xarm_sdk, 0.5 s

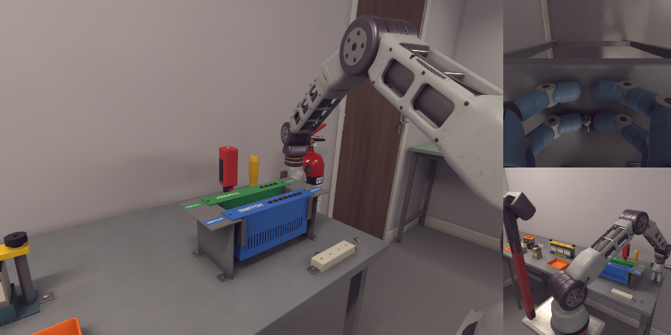R 922 -247 -1, 0 0 -100, -100 -2 0, 11, tips 18 -13 131, 18 13 131, -18 14 131, -18 -13 131. Base. Camera 336 412 377, 74 -61 -27, -63 -78 3
arm.set_servo_cartesian([922.5, -246.7, -1.1, -179.8, 0.0, -88.6])
arm.set_gripper_position(72)
arm.move_thumb(18.0, -13.3, 130.9)
arm.move_index(18.4, 13.5, 130.5)
arm.move_middle(-18.4, 13.6, 130.5)
arm.move_ring(-18.4, -13.4, 130.6)
base.move(0.0, 0.0, 0.0)

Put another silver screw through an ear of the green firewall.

arm.set_servo_cartesian([922.5, -246.6, -1.1, -179.8, 0.0, -88.6])
arm.set_gripper_position(0)
arm.move_thumb(18.0, -6.6, 130.0)
arm.move_index(18.4, 4.1, 130.6)
arm.move_middle(-18.4, 12.5, 130.9)
arm.move_ring(-18.4, -11.3, 130.0)
base.move(0.0, -0.2, 0.0)
